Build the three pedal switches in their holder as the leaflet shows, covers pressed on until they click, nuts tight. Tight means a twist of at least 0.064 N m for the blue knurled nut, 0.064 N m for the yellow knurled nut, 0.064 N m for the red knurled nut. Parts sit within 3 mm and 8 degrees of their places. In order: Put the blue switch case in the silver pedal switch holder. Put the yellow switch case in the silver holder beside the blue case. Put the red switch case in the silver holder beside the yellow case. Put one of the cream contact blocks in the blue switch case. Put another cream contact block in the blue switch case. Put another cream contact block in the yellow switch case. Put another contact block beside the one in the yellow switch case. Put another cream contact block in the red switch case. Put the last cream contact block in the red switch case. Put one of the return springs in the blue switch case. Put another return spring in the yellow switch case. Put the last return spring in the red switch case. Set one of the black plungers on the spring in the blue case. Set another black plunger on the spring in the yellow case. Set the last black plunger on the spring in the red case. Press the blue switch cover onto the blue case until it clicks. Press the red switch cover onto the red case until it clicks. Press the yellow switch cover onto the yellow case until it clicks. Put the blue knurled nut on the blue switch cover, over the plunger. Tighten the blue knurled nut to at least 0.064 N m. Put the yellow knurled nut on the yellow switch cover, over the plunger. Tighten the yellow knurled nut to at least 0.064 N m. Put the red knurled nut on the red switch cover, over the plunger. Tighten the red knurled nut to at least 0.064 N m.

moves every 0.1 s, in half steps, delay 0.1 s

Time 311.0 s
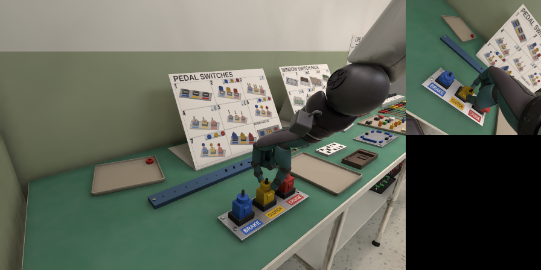C522 R537566347500600499434500575008t517532625i515564625m506545570r490542562l479541556e596436320

Rt498496500i500505500
Rt493498500i505502500
Rt487502500i511498500
Rt485506500i514494500
Rt489508500i510493500
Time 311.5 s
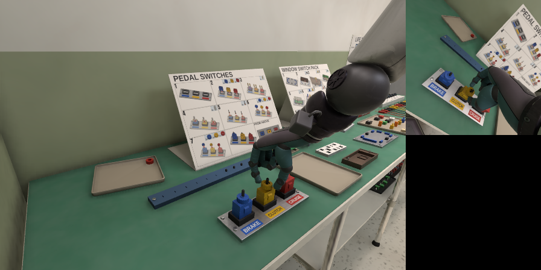C522 R537566347500600499434500575012t507528625i522567625m506545570r490542562l479541556e596436320

Rt497509499i503492499
Rt505510499i497490498
Rt509510499i495490498
Rt509506500i495493498
Rt509505500
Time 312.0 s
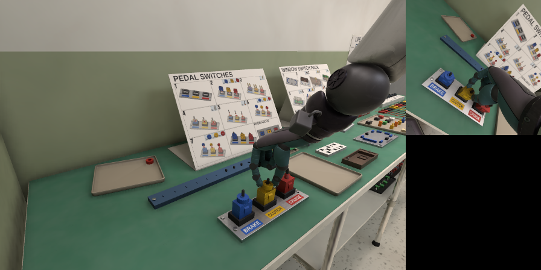C522 R537566347500600499434500575000t502538624i528558625m506545570r490542562l479541556e596436320

Rt509505499i495494497
Rt510506498i495494497
Rt510506497i494494497
Rt511507497i494493497
Rt511509497i495492497
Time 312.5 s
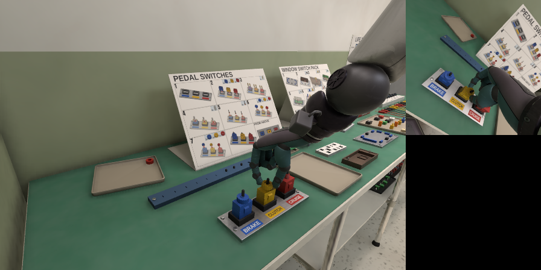C522 R537566347500600499434500575006t508533624i522562625m506545570r490542562l479541556e596436320

Ri496491497
Rt507510497
R500500498t502499499i498501500
Rt501496499i499505500
Rt500496500
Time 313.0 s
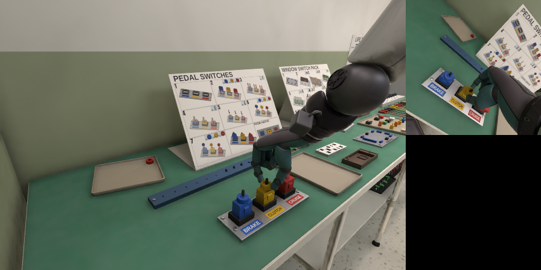C522 R537566347500600499434500575009t516530624i515564625m506545570r490542562l479541556e596436320

Rt496497500i503503500
Rt489500500i509500500
Rt485505500i514496500
Rt487507500i513494500
Rt494508500i506492500
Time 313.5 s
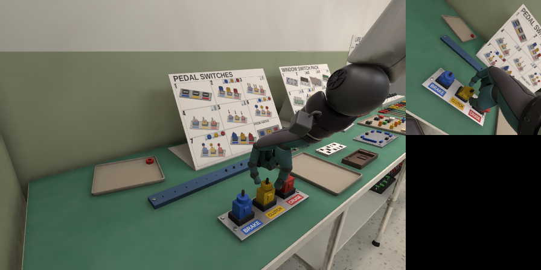C522 R537567347500600499434500575011t504530624i526566625m506545570r490542562l479541556e596436321

Rt503510500i499491499
Rt508511499i494489497
Rt509507500
Rt508505499i495493498
Rt509505499i496494498
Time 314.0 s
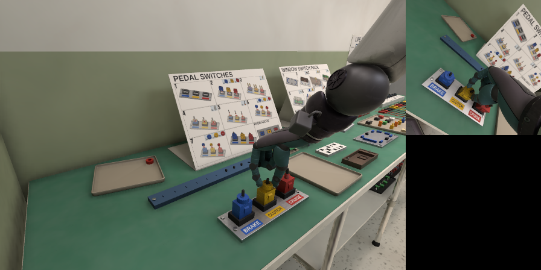C522 R537566347500600499434500575000t503537625i527559625m506545570r490542562l479541556e596436321

Rt509505498i495494497
Rt510506498i494494497
Rt511507498i494493497
Rt511508497i494493497
Rt510509497i495492497
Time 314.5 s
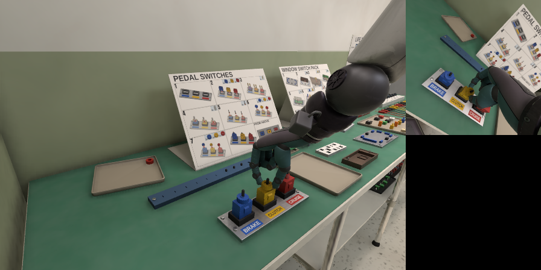C522 R537566347500600499434500575006t509532625i521562625m506545570r490542562l479541556e596436321

hold
Rt503500499i498501500
Rt501498500i499503501
Rt501496500i499505501
Rt499497500i501504500
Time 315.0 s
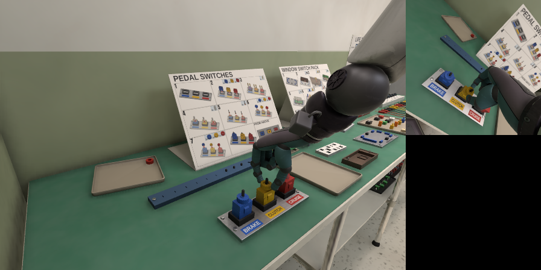C522 R537567347500600499434500575010t516530624i515566626m506545570r490542562l479541556e596436321

Rt493498500i507501500
Rt486503500i512497500
Rt485507500i514494500
Rt490508500i508493499
Rt499509499i501492498
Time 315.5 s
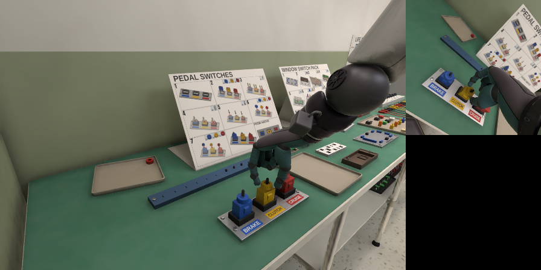C522 R537566347500600499434500575008t502531625i528564626m506545570r490542562l479541556e596436321

Rt506510499i495490498
Rt509510499i495490498
Rt509506500i496493499
Ri496494498
Rt509505498i495494497
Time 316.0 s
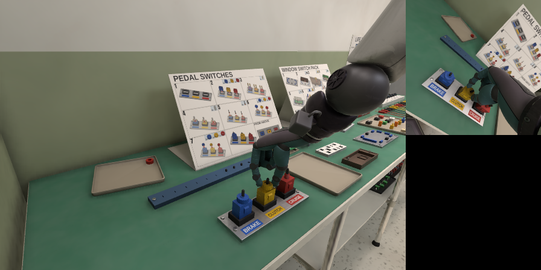C522 R537566347500600499434500575000t503537625i527559626m506545570r490542562l479541556e596436320

Rt510506498i495494497
Rt511506498i494493497
Rt511508497i494493497
Rt510509497i494492497
Rt509510497
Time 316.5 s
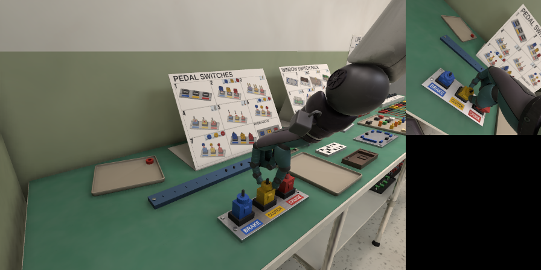C522 R537566347500600499434500575007t511532625i519563625m506545570r490542562l479541556e596436320

Rt507510497
Rt503499499i499502500
Rt501496499i499505500
R500500498t499495500
Rt494497500i504503500
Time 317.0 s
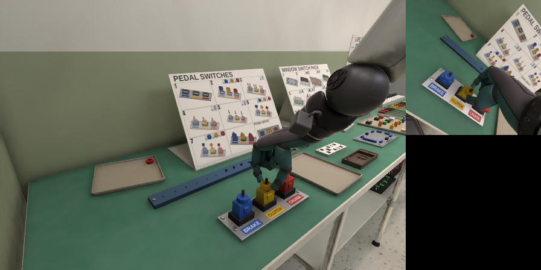C522 R537566347500600499434500575011t516529624i515566625m506545570r490542562l479541556e596436321

Rt488501500i510499500
Rt485506500i514495500
Rt488508500i511493500
Rt496509500i504492499
Rt504510499i498490498
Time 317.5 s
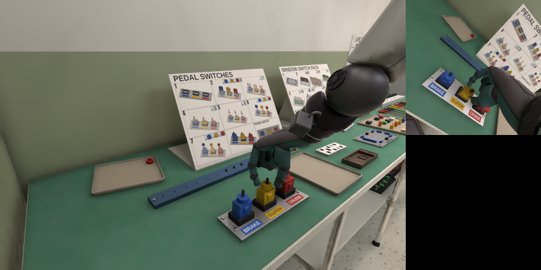C522 R537567347500600499434500575006t500533625i529563625m506545570r490542562l479541556e596436321

Rt509511499i495489498
Rt509506500i495493499
Ri495494498
Rt509505499
Rt509505498i495494497
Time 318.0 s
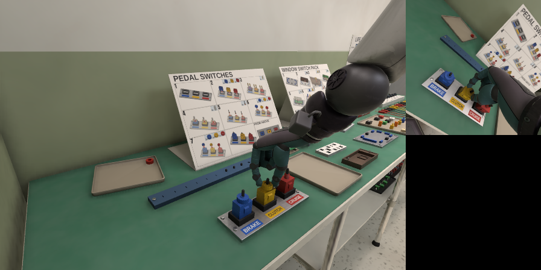C522 R537566347500600499434500575001t503536625i526560626m506545570r490542562l479541556e596436321

Rt511506498i495494497
Rt511507497i494493497
Rt511508497i495492497
Rt509509497i495492497
Rt508510497
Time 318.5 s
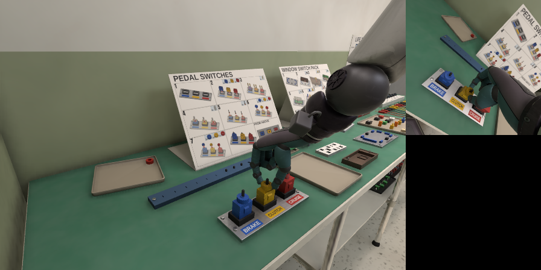C522 R537567347500600499434500575007t512532625i518563625m506545570r490542562l479541556e596436321

Rt504500500i498501500
Rt502497499i499504500
Rt501495499i500505500
Rt497497500i502503500
Rt491499500i508501500
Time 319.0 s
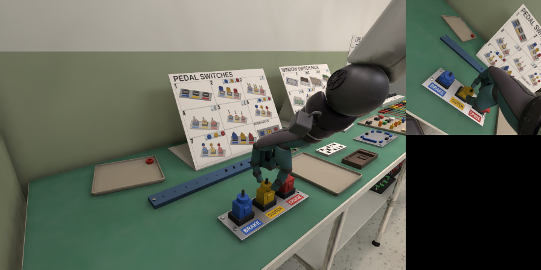C522 R537567347500600499434500575013t517528624i515567625m506545570r490542562l479541556e596436321

Rt485504500i512496500
Rt485507500i513493500
Rt492508500i507492500
Rt501510500i500491499
Rt508511499i495490498
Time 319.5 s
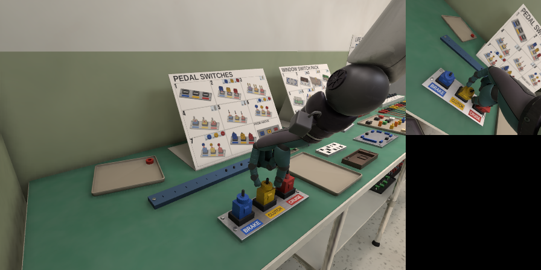C522 R537567347500600499434500575004t500534624i530561625m506545570r490542562l479541556e596436321

Rt509510499i495490497
Rt509506500i496493498
Rt509505499i496494497
Rt510505498i495494497
Rt510505498i494494497
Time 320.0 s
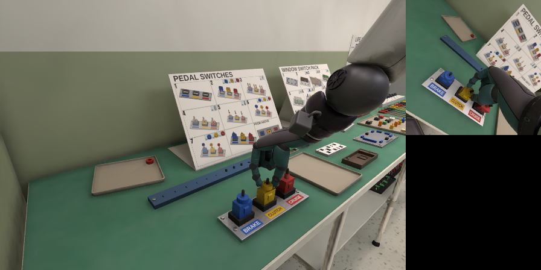C522 R537567347500600499434500575001t504536625i526560625m506545570r490542562l479541556e596436321

Rt510506497i493493497
Rt510507497i493493497
Rt510509497i495492497
R502500498t509510497
Ri499491498
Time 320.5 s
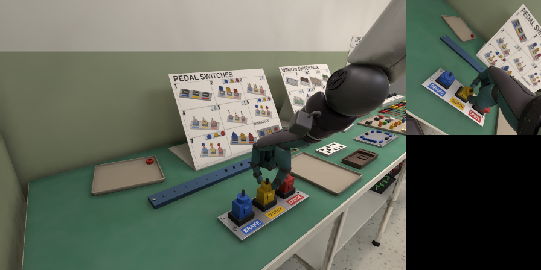C522 R537567347500600499434500575008t513531624i517563625m506545570r490542562l479541556e596436321

Rt503498500i499503500
R500500498t501496500i498505500
Rt499496500i500504500
Rt493498500i505502500
Rt487502500i511498500
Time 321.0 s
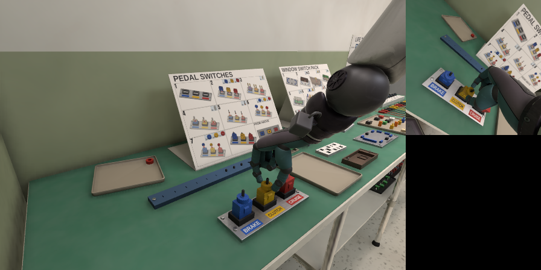C522 R537567347500600499434500575014t516528624i515568625m506545570r490542562l479541556e596436321

Rt485506500i514494500
Rt489508500i510493500
Rt497509499i503492499
Rt505510499i497490498
Rt509510498i495489497
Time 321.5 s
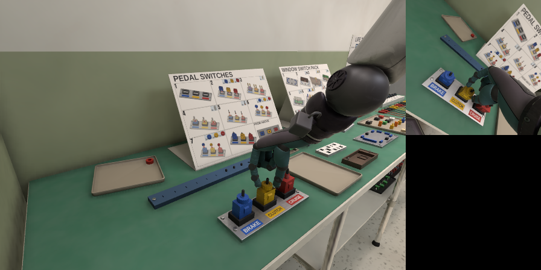C522 R537567347500600499434500575001t501536624i529560625m506545570r490542562l479541556e596436321

Rt509505500i495493498
hold
Rt509505499i495494497
Rt510506498i495494497
Rt511506498i494494497
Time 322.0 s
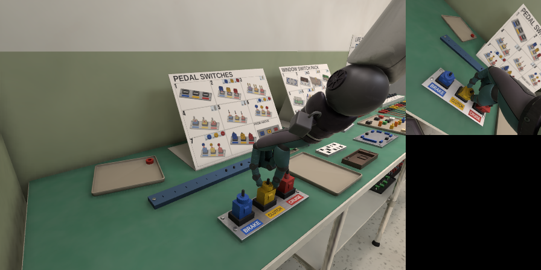C522 R537567347500600499434500575002t504535625i525560625m506545570r490542562l479541556e596436321

Rt511507497i494493497
Rt511508497i494492497
hold
Rt508511497i498491498
Rt503500500i498502501
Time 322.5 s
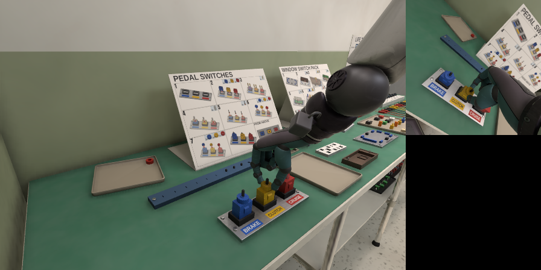C522 R537567347500600499434500575008t514531625i516563625m506545570r490542562l479541556e596436321

Rt502497500i499504500
Rt500495500i499504500
Rt496497499i503503499
Rt489500500i509500500
Rt485505500i514496500
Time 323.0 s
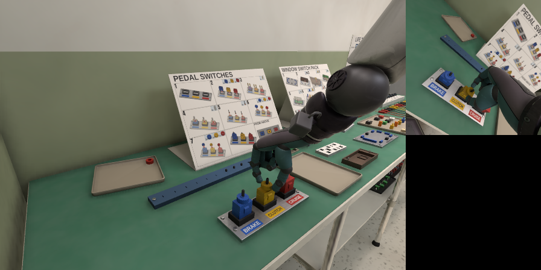C522 R537567347500600499434500575014t515527624i517568625m506545570r490542562l479541556e596436321

Rt486507500i512493500
Rt494508500i506492500
Rt502510499i498491498
Rt508511499i495490498
Rt510507500i495492498
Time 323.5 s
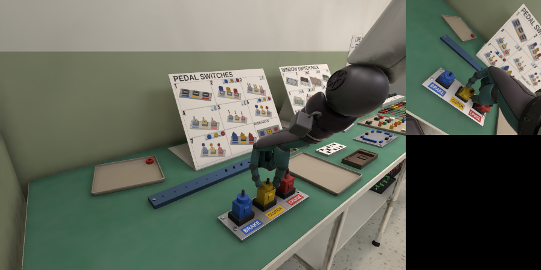C522 R537567347500600499434500575000t502537624i528559625m506545570r490542562l479541556e596436321

Ri496494498
Rt509505499i496494497
Rt509506498i495494497
Rt509506497i494494497
Rt510507497i493493497
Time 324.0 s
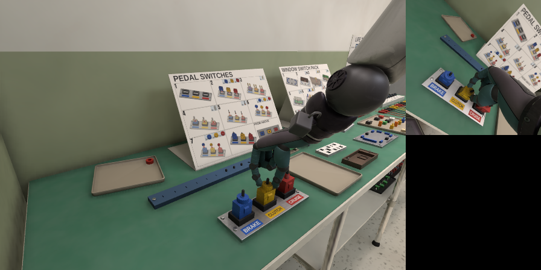C522 R537567347500600499434500575003t506535625i525561625m506545570r490542562l479541556e596436321

Rt510508497i494492497
Rt510509497i495492497
hold
Rt504501499i498501500
Rt501498500i499503501
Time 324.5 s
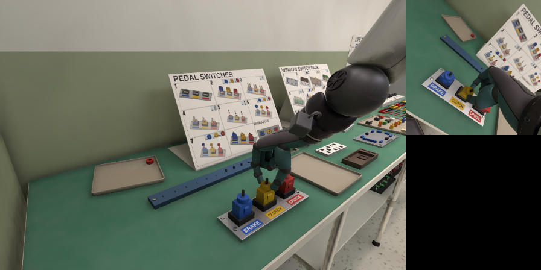C522 R537567347500600499434500575008t516531624i515564625m506545570r490542562l479541556e596436321

Rt501496500i499505500
Rt498497500i501503500
Rt492499500i507501500
Rt486503500i512497500
Rt485506500i514494500
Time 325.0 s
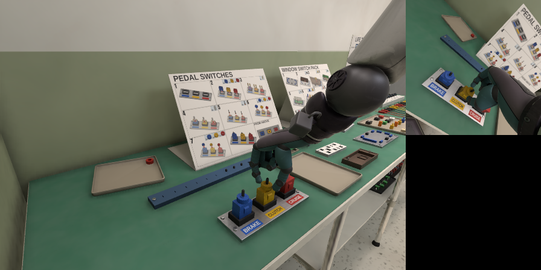C522 R537567347500600499434500575014t512528624i519568626m506545570r490542562l479541556e596436321

Rt491508499i509493499
Rt499509500i501492499
Rt506510499i495490498
Rt508510499i494490498
Rt509506499i496493498
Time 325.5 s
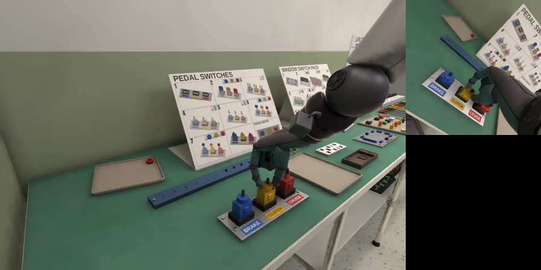C522 R537567347500600499434500575000t502537624i528559625m506545570r490542562l479541556e596436321

Ri496494498
Rt509505499i495494497
Rt510505498i495494497
Rt510506498i494493497
Rt511507497i494493497
